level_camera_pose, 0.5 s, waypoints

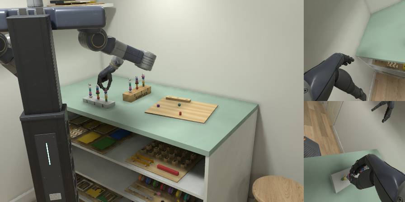R -292 561 1702, -1 100 1, -100 -1 -7, 8, tips 15 36 124, 24 58 125, 6 61 125, -11 43 56, -22 42 51. L -722 437 1651, 0 100 0, 17 0 -99, 96, tips 15 12 123, 21 -106 124, 4 -106 125, -13 -107 122, -28 -104 102. Base. Camera 683, -1 36 93, 100 2 0
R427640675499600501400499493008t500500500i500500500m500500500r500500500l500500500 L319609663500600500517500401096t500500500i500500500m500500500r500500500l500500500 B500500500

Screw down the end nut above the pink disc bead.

R427640675500600500401500489014t500495500i500504500m500504500r501499501l501500501 B499499500
